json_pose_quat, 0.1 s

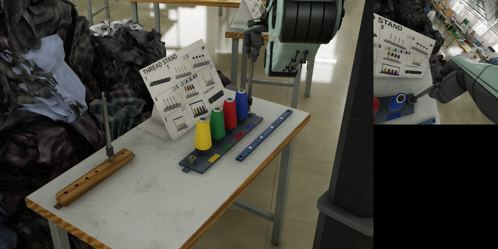R 603 -578 1042, 1 -1 -100, 90 -44 1, 6, tips 21 38 149, 21 71 150, 8 54 84, -14 50 75. Camera -336 761 1695, 60 -62 -51, -72 -69 -1
{"arm": {"position": [0.603, -0.578, 1.042], "rotation": [0.006, 0.850, 0.527, 0.002], "gripper": 0.006, "thumb": [0.021, 0.038, 0.149], "index": [0.021, 0.071, 0.150], "middle": [0.008, 0.054, 0.084], "ring": [-0.014, 0.050, 0.075]}}

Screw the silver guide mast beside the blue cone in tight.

{"arm": {"gripper": 0.009, "thumb": [0.017, 0.036, 0.149], "index": [0.024, 0.073, 0.150], "middle": [0.008, 0.054, 0.083], "ring": [-0.014, 0.050, 0.074]}}
